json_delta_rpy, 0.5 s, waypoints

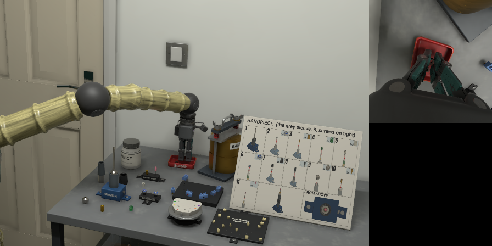R 929 46 39, -1 0 -100, -31 -95 0, 10. Base. Camera 562 -1902 896, 17 93 -34, 99 -16 5

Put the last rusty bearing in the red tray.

{"arm": {"position": {"x": -0.6, "y": 0.2, "z": -11.3}, "grip": 0.00}, "base": {"forward": -0.1, "left": 0.0, "turn_left": 0.0}}
